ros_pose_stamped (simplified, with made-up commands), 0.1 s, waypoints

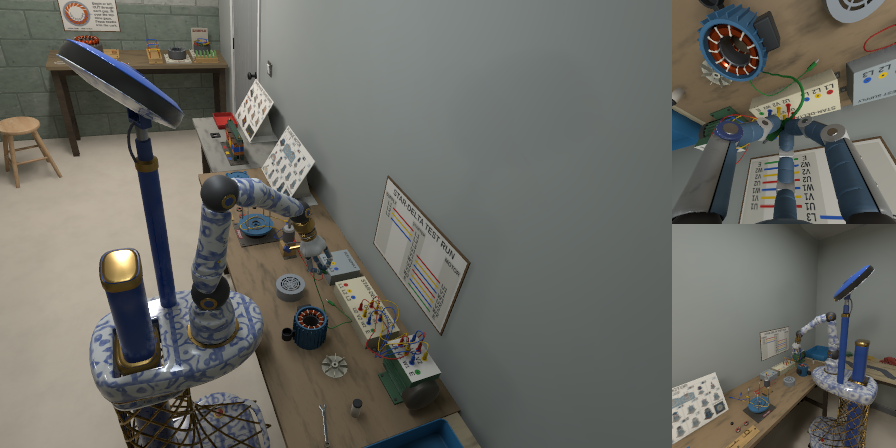R 450 65 259, 34 -15 -93, 78 59 19, 4, tips 0 -13 145, 6 6 143, -5 6 143. Base. Camera -59 -966 1302, 37 71 -59, 92 -39 11
pose: {position: {x: 0.4501, y: 0.0653, z: 0.2589}, orientation: {x: 0.450, y: 0.873, z: 0.009, w: 0.190}}
gripper: {position: 0.0040}
thumb: {thumb_x: 0.0000, thumb_y: -0.0131, thumb_z: 0.1450}
index: {index_x: 0.0059, index_y: 0.0063, index_z: 0.1429}
middle: {middle_x: -0.0050, middle_y: 0.0065, middle_z: 0.1427}
base: {forward: 0.0000, left: 0.0000, turn_left: 0.000}

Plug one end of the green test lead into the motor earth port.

pose: {position: {x: 0.4484, y: 0.0624, z: 0.2955}, orientation: {x: 0.606, y: 0.760, z: 0.094, w: 0.216}}
gripper: {position: 0.0140}
thumb: {thumb_x: 0.0000, thumb_y: 0.0089, thumb_z: 0.1317}
index: {index_x: -0.0151, index_y: -0.0087, index_z: 0.1249}
middle: {middle_x: 0.0159, middle_y: -0.0087, middle_z: 0.1245}
base: {forward: 0.0001, left: 0.0000, turn_left: 0.000}
